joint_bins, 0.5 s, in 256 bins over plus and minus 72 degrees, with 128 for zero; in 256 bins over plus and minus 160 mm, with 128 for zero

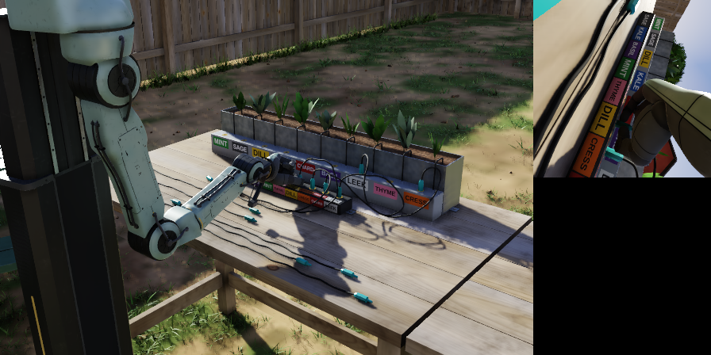R joints -80 6 102 12 -38 -87, 200 638 48, 62 67 -41, -74 67 -1, 2, tips 18 40 128, 24 69 132, 8 54 75, -14 52 67. Torso joints 639. Base. Camera 981 -863 760, -48 79 -38, 86 51 -3

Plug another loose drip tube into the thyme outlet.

123 121 143 118 122 140 48 130 116 130 126 140 128 128 126 136 128 126 134 128 128 128 128
